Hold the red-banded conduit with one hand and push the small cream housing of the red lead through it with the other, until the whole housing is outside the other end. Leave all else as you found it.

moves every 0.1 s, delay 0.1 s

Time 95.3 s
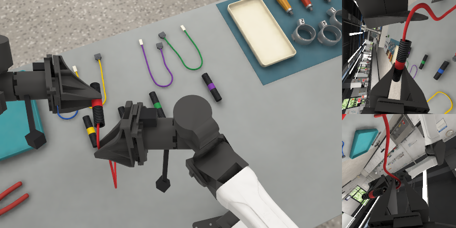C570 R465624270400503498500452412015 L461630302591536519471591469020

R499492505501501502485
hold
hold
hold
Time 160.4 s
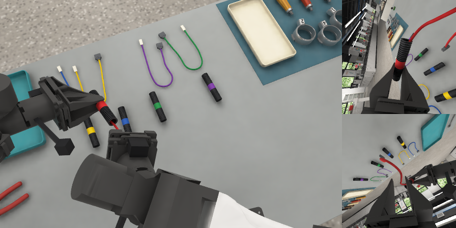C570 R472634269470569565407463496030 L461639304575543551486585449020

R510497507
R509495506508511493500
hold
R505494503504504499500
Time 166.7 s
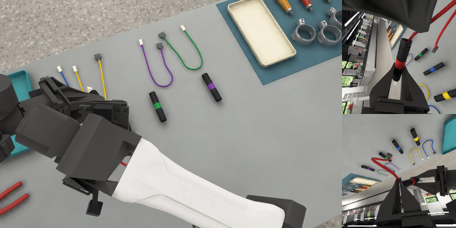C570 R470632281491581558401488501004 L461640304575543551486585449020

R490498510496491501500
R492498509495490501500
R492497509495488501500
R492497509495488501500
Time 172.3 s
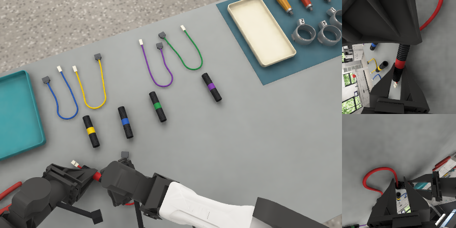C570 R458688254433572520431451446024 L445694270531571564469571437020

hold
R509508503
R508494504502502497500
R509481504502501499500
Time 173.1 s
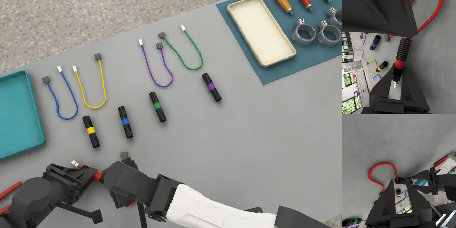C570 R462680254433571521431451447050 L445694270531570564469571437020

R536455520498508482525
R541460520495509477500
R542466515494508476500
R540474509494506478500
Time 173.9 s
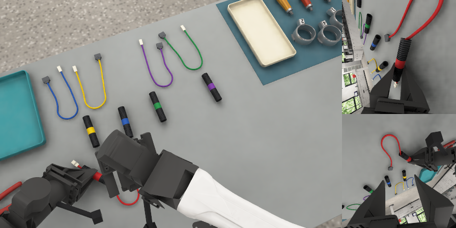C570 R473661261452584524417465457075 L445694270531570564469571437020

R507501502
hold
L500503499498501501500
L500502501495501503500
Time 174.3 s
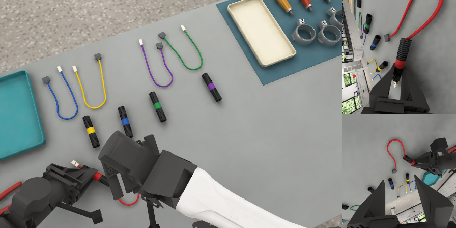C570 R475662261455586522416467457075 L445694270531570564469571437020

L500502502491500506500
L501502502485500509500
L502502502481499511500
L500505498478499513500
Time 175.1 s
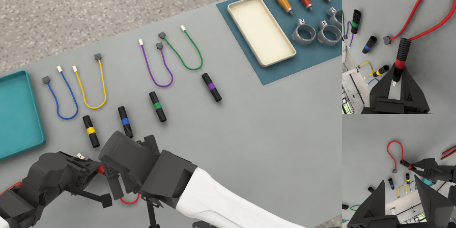C570 R475662261455586522416467457075 L447693273519587545459548423020

L494511483473499517500
L494510484476499516500
L493510483479500514500
hold
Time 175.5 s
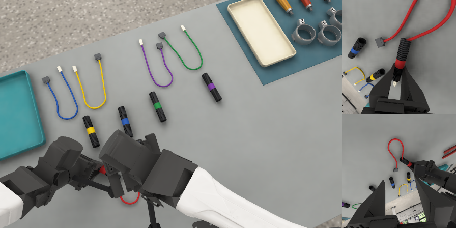C570 R476662262456586525415469458075 L447694273509596528454529416020

L493511484487499508522
L493511484
hold
hold
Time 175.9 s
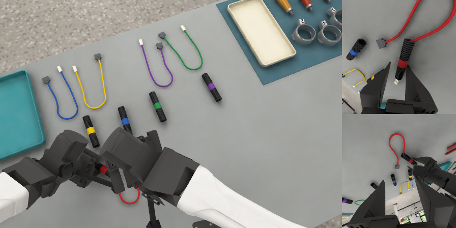C570 R476661264457586527414470459075 L448693274507596526454526415042

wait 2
L491509481491499505500
L491498481493499504500
L490486481494499504500
L486475481
L479465477495500505533
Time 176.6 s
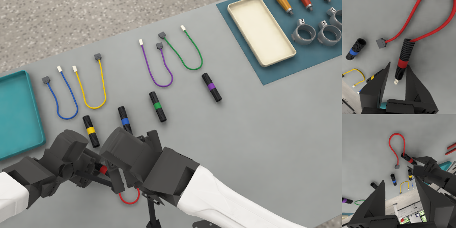C570 R476661263456586527414469459075 L447693272506597524454524414042

L470458475497501506500
L461452474500501507500
L454444475503501508500
L451441477504501509500
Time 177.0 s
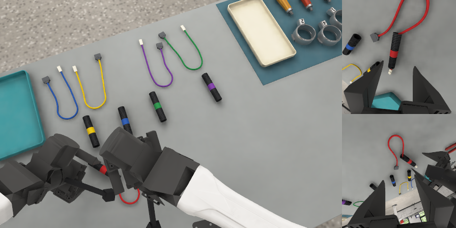C570 R475661263456586526415468458075 L441683266503598522453520414075

L453447479504501509500
L461456482503502509500
L471473485
hold
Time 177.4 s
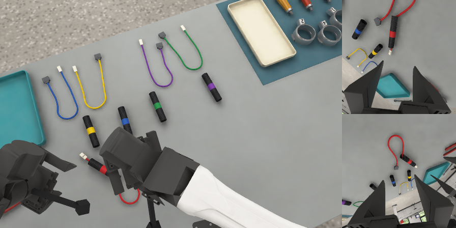C570 R475661263456586525415468458075 L430668262499596528452524415075

hold
L491495497
hold
hold
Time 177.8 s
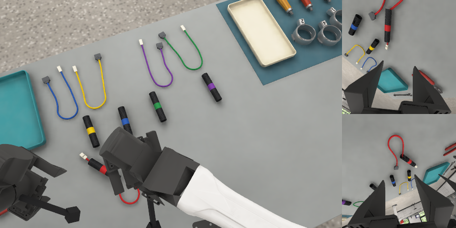C570 R475661263456586525415468458075 L427668259496597525450520415075

L495494502
hold
hold
hold
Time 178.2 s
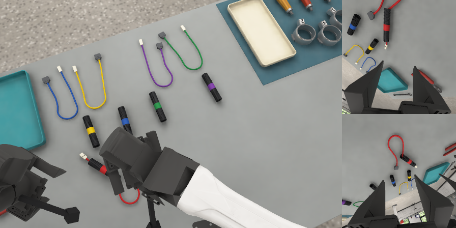C570 R475661263456586525415468458075 L427668259495597525450519415075

hold
hold
hold
hold
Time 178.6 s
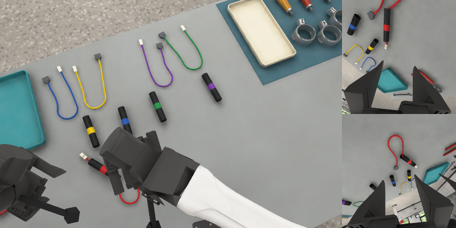C570 R475661263456586525415468458075 L427668259495597525450519415075

done
